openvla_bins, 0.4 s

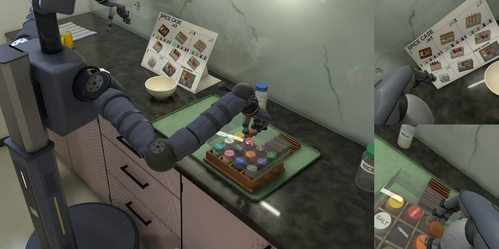R 221 28 1372, -9 81 58, 76 -32 57, 20, tips 15 28 124, 24 63 125, 6 63 125, -10 43 56, -22 42 51. L -301 -437 1732, 0 82 57, -64 44 -63, 96, tips 15 12 123, 21 -106 124, 4 -106 125, -13 -107 122, -28 -104 102. Base. Camera 960, 0 -82 -57

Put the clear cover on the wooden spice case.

128 130 129 128 127 128 14 128 128 128 128 128 128 128 128 128 128 128 128 128 128 128 128 128 128 128 128 128 255 128 128 128 128 128 128 128 128 128 128 128 128 128 128 128 128 128 128
